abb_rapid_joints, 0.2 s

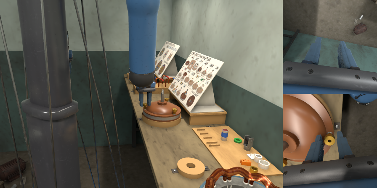R joints -27 6 89 0 -94 -22, 447 -34 87, 0 0 -100, -76 65 0, 33. L joints 44 -7 126 1 -103 -2, 348 458 217, 19 18 -97, -67 74 1, 40. Torso joints 845. Base. Camera -520 -591 515, 81 49 -32, 52 -85 2
T_ROB_R: MoveAbsJ [-27.4,6.0,89.1,-0.4,-94.3,-21.9], vmax, fine, tool0;
T_ROB_R: g_MoveTo 32.9;
T_ROB_L: MoveAbsJ [44.4,-6.9,125.5,0.8,-103.1,-1.6], vmax, fine, tool0;
T_ROB_L: g_MoveTo 39.9;
Set_torso [845.0];
Set_base [0.0,0.0,0.0];

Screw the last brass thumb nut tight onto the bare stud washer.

T_ROB_R: MoveAbsJ [-27.4,6.0,89.1,-0.4,-94.4,-51.4], vmax, fine, tool0;
Set_base [-0.1,0.2,0.0];
